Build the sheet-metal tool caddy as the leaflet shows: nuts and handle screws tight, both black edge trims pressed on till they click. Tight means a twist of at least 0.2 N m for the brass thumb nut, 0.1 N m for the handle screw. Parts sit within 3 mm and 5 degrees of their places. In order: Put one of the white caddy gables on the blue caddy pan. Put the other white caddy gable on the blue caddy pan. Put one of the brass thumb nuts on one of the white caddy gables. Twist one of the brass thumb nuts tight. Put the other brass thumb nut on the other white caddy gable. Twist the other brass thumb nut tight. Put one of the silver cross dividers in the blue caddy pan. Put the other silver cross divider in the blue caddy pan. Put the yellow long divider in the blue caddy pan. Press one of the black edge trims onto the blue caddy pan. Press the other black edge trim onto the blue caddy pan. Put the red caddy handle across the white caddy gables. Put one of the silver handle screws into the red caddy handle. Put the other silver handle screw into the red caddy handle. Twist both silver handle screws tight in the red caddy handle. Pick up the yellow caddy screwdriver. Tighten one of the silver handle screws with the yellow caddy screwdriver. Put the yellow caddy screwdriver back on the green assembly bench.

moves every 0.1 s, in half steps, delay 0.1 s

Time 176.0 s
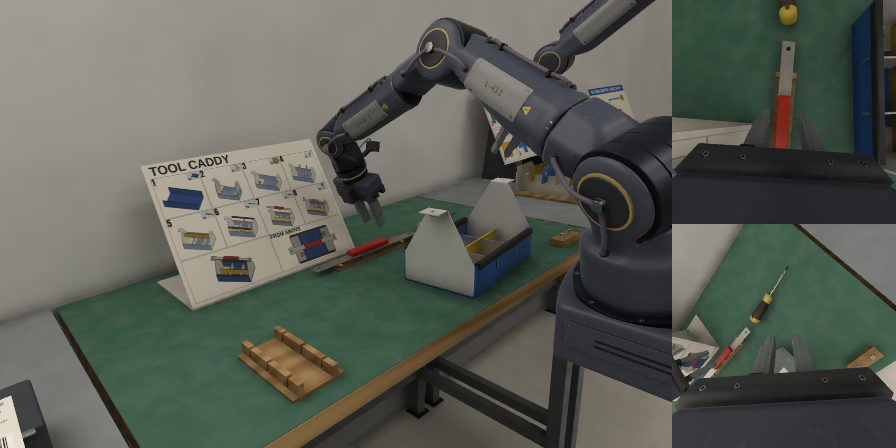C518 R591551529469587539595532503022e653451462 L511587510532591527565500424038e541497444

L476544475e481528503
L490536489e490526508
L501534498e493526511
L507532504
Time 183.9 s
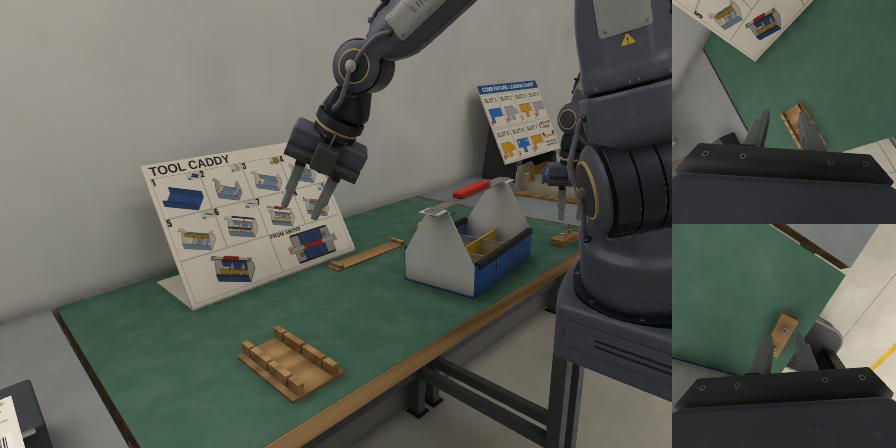C518 R628590513500600500596500470028e643460483 L474550424454587518589546502038e558453390

L472502490
hold
hold
hold
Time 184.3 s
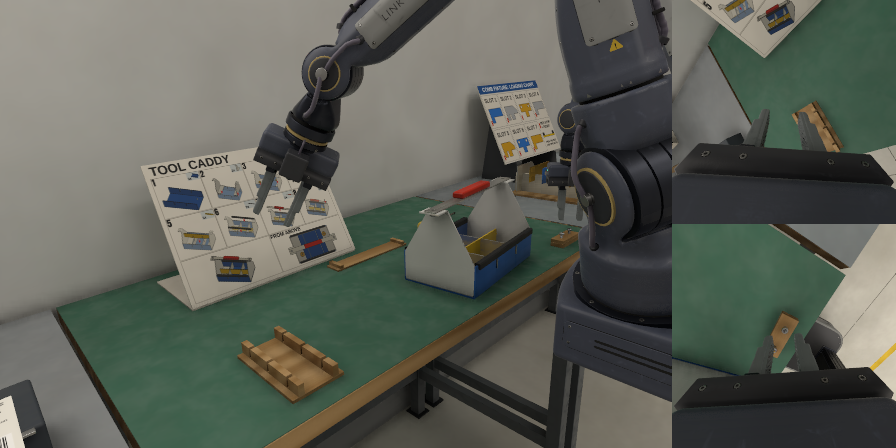C518 R628590513500600500596500470028e643460483 L468551422454587518588547502038e555454391

R504514501500500500492
R505530503
R503534503
R502528501
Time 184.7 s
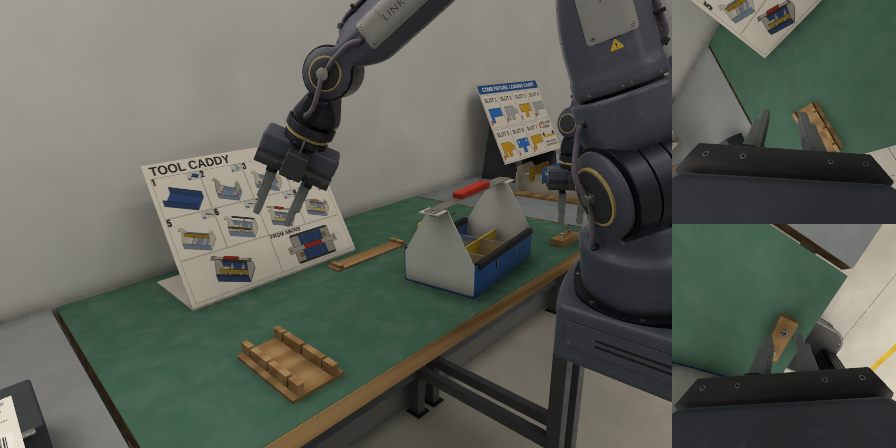C518 R629594514500600500596500470027e641463488 L468551422454587518588547502038e555454391

R502516501500498500500
hold
hold
R501498498500500500480
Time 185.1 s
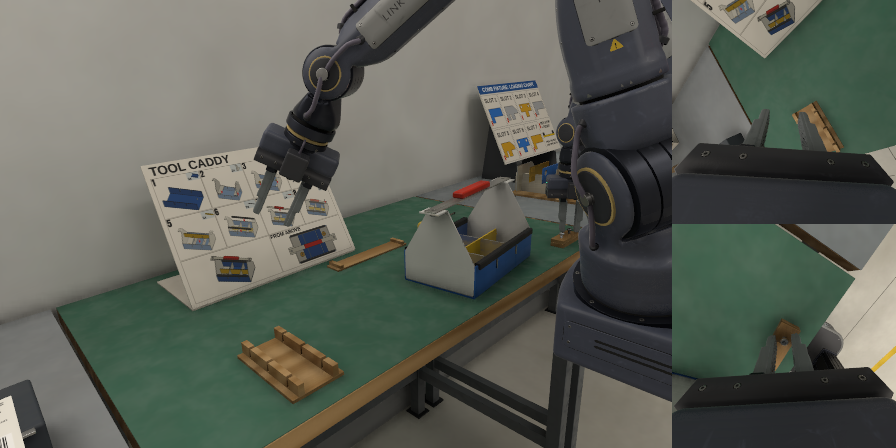C518 R629597514500600500596500471020e640464490 L468551422454587518588547502038e555454391

hold
hold
hold
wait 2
R502474499e504484476
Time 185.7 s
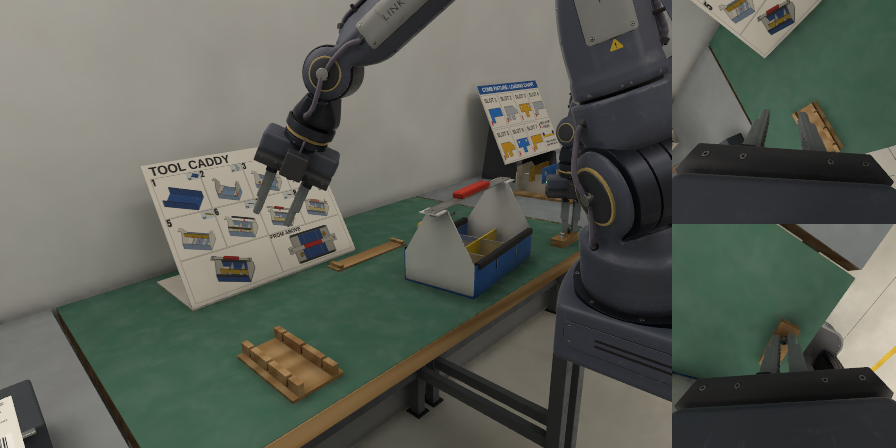C518 R629597514500600500596500471009e640464490 L468551422454587518588547502038e555454391

R500450494
R490440477
R478440457500496500500
R460446433500492500500
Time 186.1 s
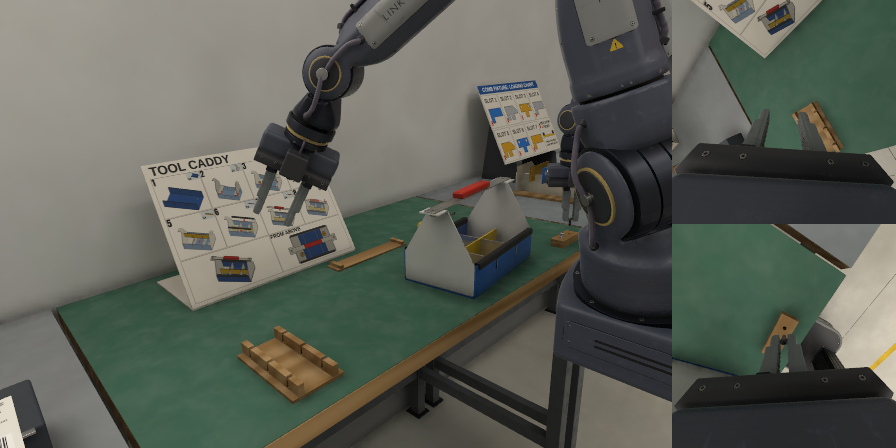C518 R627587510500600500596500472009e644457477 L468551422454587518588547502038e555454391

R446454417500492500500
R436458413500490500500
R430458413498490499500e502486445
R425458416498490499500e495490449
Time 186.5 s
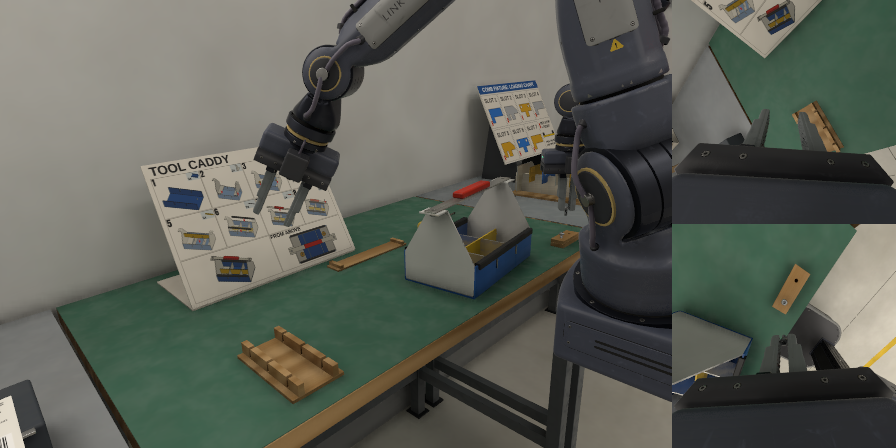C518 R614577493500600501598500478009e647452463 L468551422454587518588547502038e555454391

R418460418498490499500e489494456
R415462423498490501500e479496461
R412462427499490502500e472498466
R409464430499490502500e463502467
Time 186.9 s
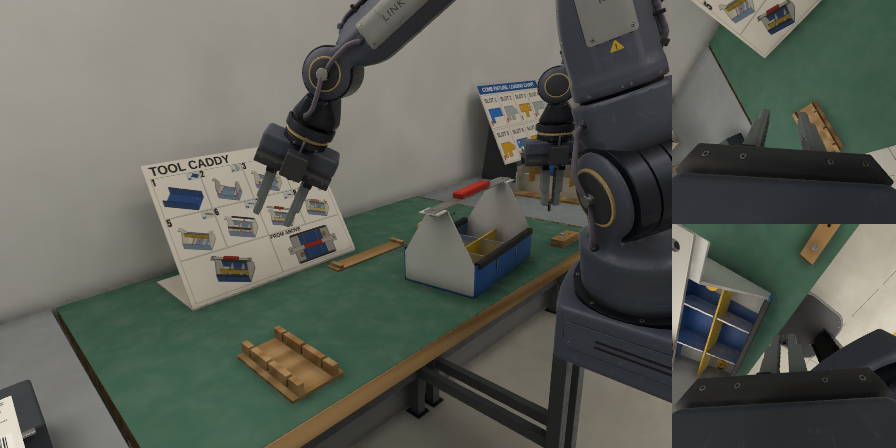C518 R596568477500600500599500486009e643451454 L468551422454587518588547502038e555454391

R404464433498490501500e455508467
R404466441498492501500
R401466444500492500500
R398466450500490500500
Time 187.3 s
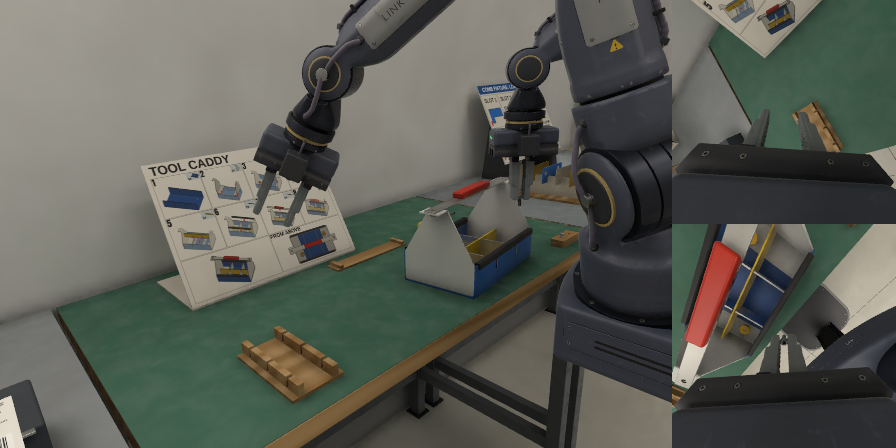C518 R574560463501600500600499492009e632453447 L468551422454587518588547502038e555454391

R395466453499490502500e434524474
R392468463499490502500e432528476
R394472470499490502500e428534483
R406482479499492502500e432536490
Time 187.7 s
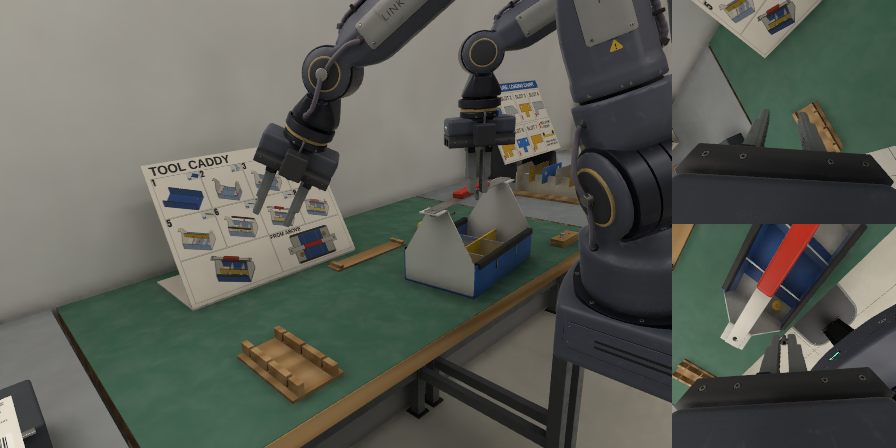C518 R550553454501600501600499500009e617459442 L468551422454587518588547502038e555454391

R425494486499494502500e443536495
R458516495499496502500e459526497
R486532498
R502524501
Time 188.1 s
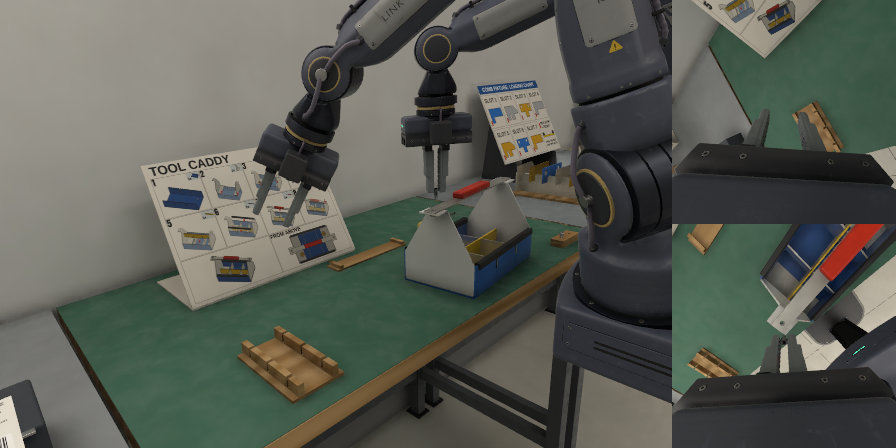C518 R536554452501600500600499504009e607465441 L468551422454587518588547502038e555454391

R504508501
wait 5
R504498501
hold
hold
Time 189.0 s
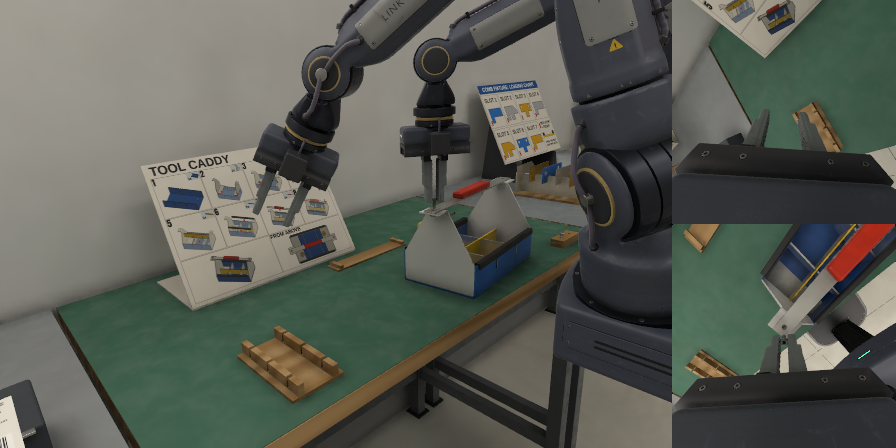C518 R536557452500600500600500504009e607465441 L468551422454587518588547502038e555454391

hold
R504502509
R503504519498500501500
R504504518
R502504507499500502500
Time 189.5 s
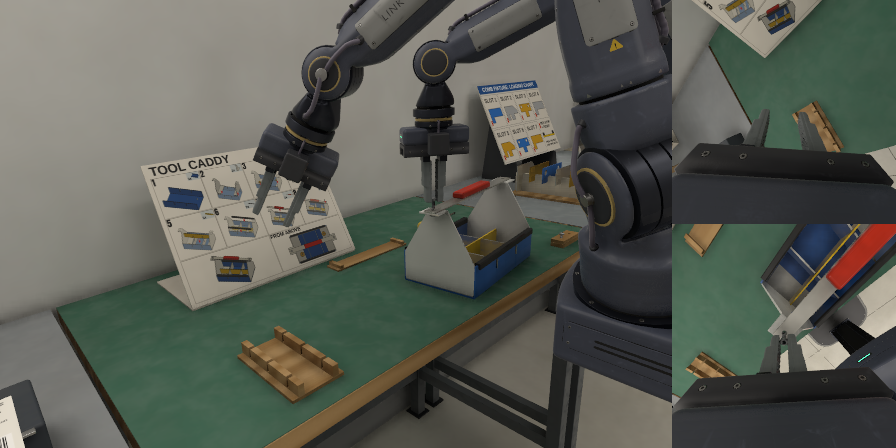C518 R536557455500600499600501504009e607465444 L468551422454587518588547502038e555454391

R502504501
R501504498
R500506500
R502506501
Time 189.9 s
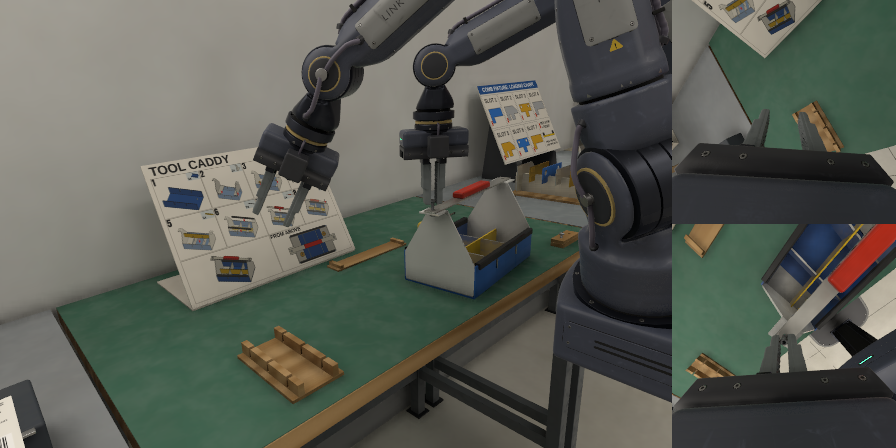C518 R536559455499600499600501504009e606466443 L468551422454587518588547502038e555454391

hold
hold
hold
R502502499
R502506499
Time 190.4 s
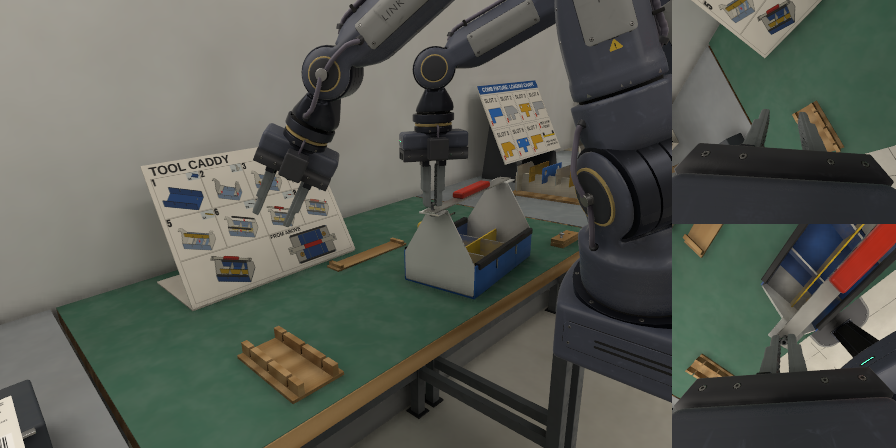C518 R536560455499600499600501504009e606466443 L468551422454587518588547502038e555454391

R504508501
R502506501500506500500
R502502499500544500500
R502500501500586500500e495508465
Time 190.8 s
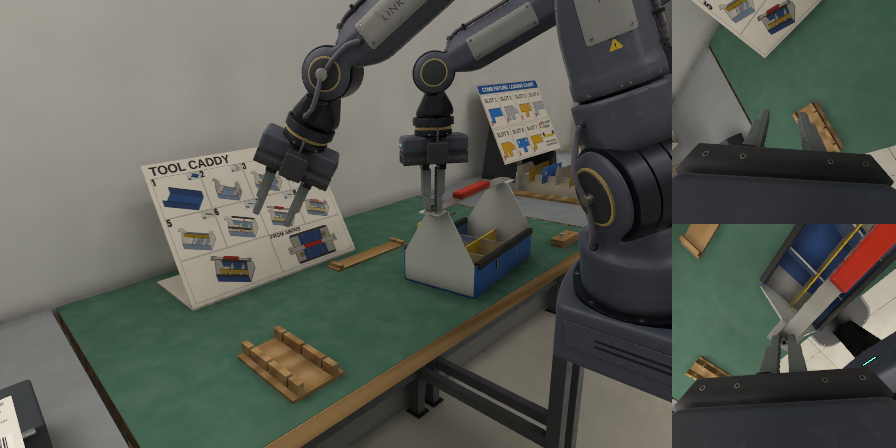C518 R536561455499600500600501490009e605466442 L468551422454587518588547502038e555454391

R502502501498604499500
R502502499498608499500
R502502499500608500500e493512457
R502500499500600500500
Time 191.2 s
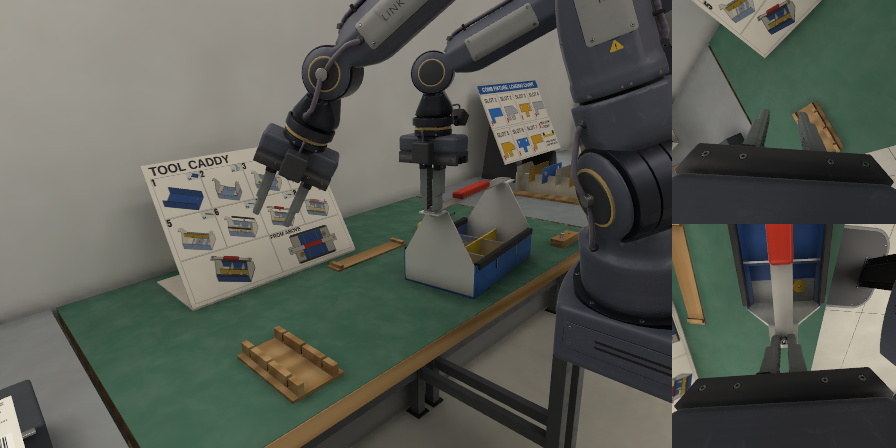C518 R536561455499600500563500422009e604468434 L468551422454587518588547502038e555454391

R504500499498564499500
hold
hold
R504500499500500500500
